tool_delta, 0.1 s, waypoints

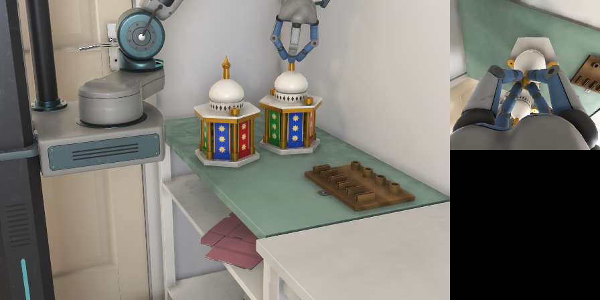R 179 285 1615, -10 98 16, -13 14 -98, 18, tips 0 -18 157, 19 0 157, 0 19 157, -19 0 157. Base. Camera 1304, 0 33 95, 100 1 0

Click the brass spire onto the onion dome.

R497496468500500500516t500490500i509500500m500510500r490500500 B500500500
